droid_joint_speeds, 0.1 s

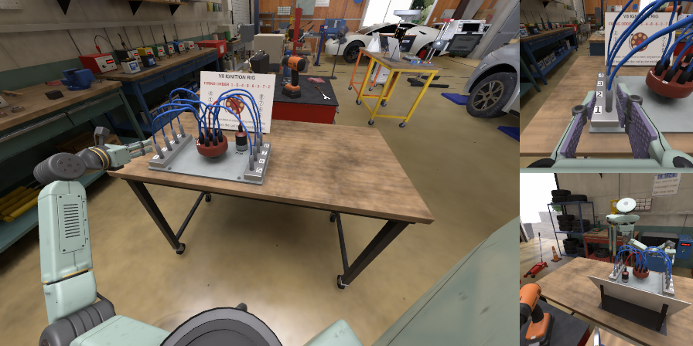R joints -53 61 46 89 96 62 27, 921 74 995, 73 -61 -32, -64 -77 0, 33. Torso joints 612. Base. Head -29 41. Camera 230 -40 1349, 66 -36 -66, -48 -88 0

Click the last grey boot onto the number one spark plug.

[-0.20, 0.47, -0.13, -0.15, -0.26, 0.55, -0.14, 0.72, 0.000, 0.000, 0.000, 0.00, 0.00, 0.00]
